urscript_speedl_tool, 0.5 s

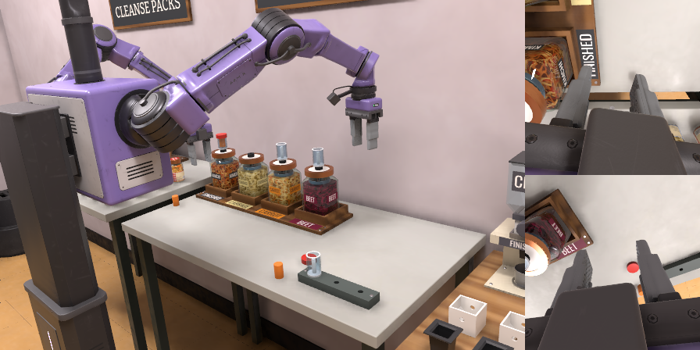R 248 330 1242, 0 100 0, 48 0 -88, 51. L -253 429 1574, 1 100 0, -83 1 -55, 44. Base. Camera 593, -3 30 95, 100 9 0

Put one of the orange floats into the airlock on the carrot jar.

speedl(in_tool([0.000, 0.000, 0.000, 0.00, 0.00, 0.00]), a=5) # right
rq_move(117) # right
speedl(in_tool([-0.132, 0.083, 0.076, -0.01, 0.00, -1.87]), a=5) # left
rq_move(135) # left
set_base([0.000, 0.000, 0.000])
